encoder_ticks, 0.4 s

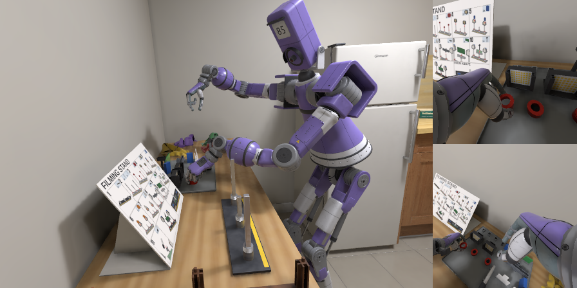R joints 116 71 -69 103 -94 74 -141, 528 -289 1162, 0 26 -97, 100 0 0, 11, tips 15 28 124, 15 65 125, 6 43 74, -10 41 65. L joints 65 1 -53 75 1 -68 86, 602 -97 849, 17 -41 -90, -93 -37 0, 19, tips 15 -24 124, 16 -71 125, 6 -44 63, -10 -42 56. Torso joints 450. Base. Camera 737 929 1283, -24 -94 -25, -96 26 -6
3372,2851,1265,3223,984,2895,439,11,15,28,124,15,65,125,6,43,74,-10,41,65,2782,2055,1441,2902,2062,1277,3026,19,15,-24,124,16,-71,125,6,-44,63,-10,-42,56,450,0,0,2048

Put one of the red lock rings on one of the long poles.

3373,2851,1265,3224,983,2895,440,11,15,28,124,16,65,125,6,43,74,-10,41,66,2812,2126,1486,3071,2131,1131,2995,4,19,-49,116,19,-45,116,6,-45,63,-10,-43,56,450,0,0,2048
